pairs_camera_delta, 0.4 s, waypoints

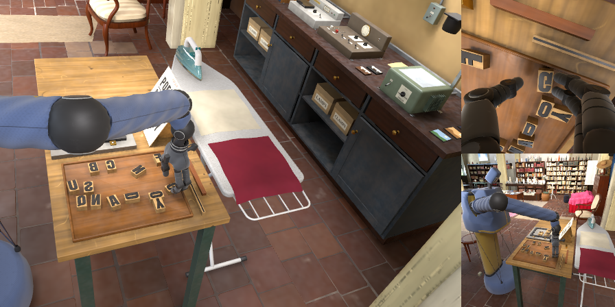R -217 98 1389, -24 68 70, 59 67 -44, 56, tips 0 -40 176, 15 39 178, -15 39 178. Base. Camera 1917, 18 -74 -64

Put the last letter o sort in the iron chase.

position x=-4 y=+0 z=+3 rotation rx=+0.0 ry=+0.0 rz=+0.0 grip=+1 thumb thumb_x=+0 thumb_y=+0 thumb_z=+0 index index_x=+0 index_y=+0 index_z=+0 middle middle_x=+0 middle_y=+0 middle_z=+0
